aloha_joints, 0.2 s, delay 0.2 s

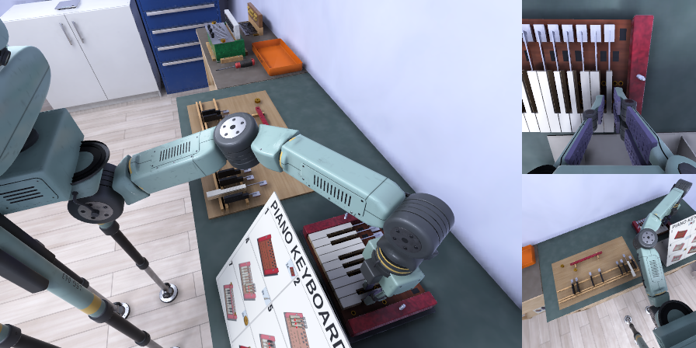R joints 3 107 94 61 73 95 -65, 751 -363 60, 0 0 -100, 0 -100 0, 15. Torso joints 589. Base. Camera 497 -503 641, 16 66 -73, 96 -28 -4
[0.056, 1.874, 1.634, 1.069, 1.274, 1.660, -1.128, 0.12, 0.589, 0.000, 0.000, 0.000]

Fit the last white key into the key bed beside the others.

[0.058, 1.880, 1.632, 1.063, 1.271, 1.667, -1.125, 0.16, 0.589, 0.000, 0.000, 0.000]
